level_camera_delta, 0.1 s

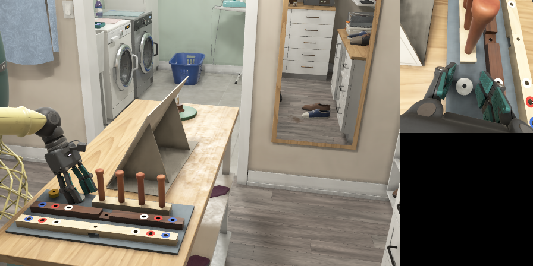R -341 679 1112, 41 89 -21, -46 0 -89, 54. Camera 715, 0 40 92, 100 -1 0

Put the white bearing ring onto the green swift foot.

R500500500500500500460
